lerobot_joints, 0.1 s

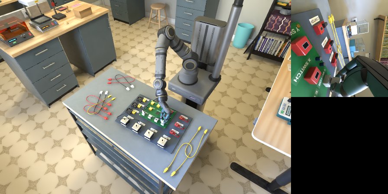R joints 66 38 68 125 67 12 -164, 500 81 902, 57 2 -82, 20 97 16, 5, tips 12 26 104, 13 50 105, 6 37 52. Torso joints 510. Base. Camera 1006 405 1758, -51 -45 -73, -62 78 -5
{"j1.pos": 65.6, "j2.pos": 37.6, "j3.pos": 67.6, "j4.pos": 125.4, "j5.pos": 67.2, "j6.pos": 12.4, "j7.pos": -164.4, "grip.pos": 6, "thumb_x.pos": 12.2, "thumb_y.pos": 26.2, "thumb_z.pos": 104.4, "index_x.pos": 13.1, "index_y.pos": 50.2, "index_z.pos": 104.6, "middle_x.pos": 5.8, "middle_y.pos": 37.4, "middle_z.pos": 52.4, "t1.pos": 510.4, "forward.pos": 0.0, "left.pos": 0.0, "turn_left.pos": 0.0}

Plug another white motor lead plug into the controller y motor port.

{"j1.pos": 65.0, "j2.pos": 39.0, "j3.pos": 67.4, "j4.pos": 125.3, "j5.pos": 66.2, "j6.pos": 10.5, "j7.pos": -164.1, "grip.pos": 0, "thumb_x.pos": 24.3, "thumb_y.pos": 62.1, "thumb_z.pos": 84.5, "index_x.pos": 20.5, "index_y.pos": 20.4, "index_z.pos": 88.7, "middle_x.pos": 5.8, "middle_y.pos": 37.5, "middle_z.pos": 52.5, "t1.pos": 510.1, "forward.pos": 0.0, "left.pos": 0.0, "turn_left.pos": 0.0}
